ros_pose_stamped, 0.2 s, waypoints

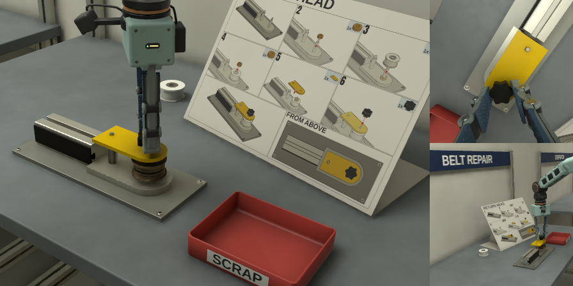R 484 -50 100, 0 0 -100, 64 77 0, 34. Camera -68 -547 504, 72 49 -49, 58 -81 5
pose: {position: {x: 0.4843, y: -0.0503, z: 0.1003}, orientation: {x: 0.340, y: 0.940, z: -0.002, w: 0.002}}
gripper: {position: 0.0340}

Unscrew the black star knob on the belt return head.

pose: {position: {x: 0.4836, y: -0.0510, z: 0.0993}, orientation: {x: 0.340, y: 0.940, z: -0.002, w: 0.001}}
gripper: {position: 0.0482}
